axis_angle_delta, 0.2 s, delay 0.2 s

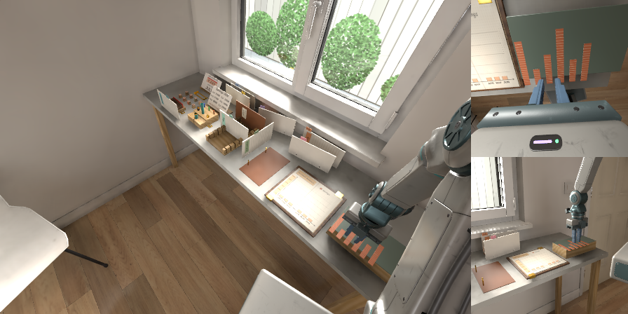R 425 18 856, -1 -1 -100, -27 -96 1, 22. Base. Camera -9 192 1541, 57 36 -74, 53 -85 0

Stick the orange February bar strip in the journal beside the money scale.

position: -3.5 -7.3 -0.1; rotation: 0.55 -0.83 -0.08 0.2
